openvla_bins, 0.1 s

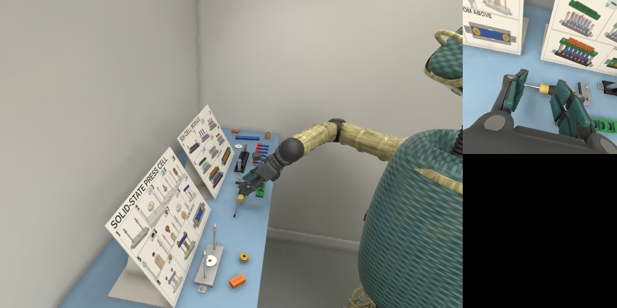R 63 118 1128, -64 57 51, 29 -44 85, 54. Base. Camera 737, 3 -88 -47

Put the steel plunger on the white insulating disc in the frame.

130 115 146 129 130 129 128 128 128 128
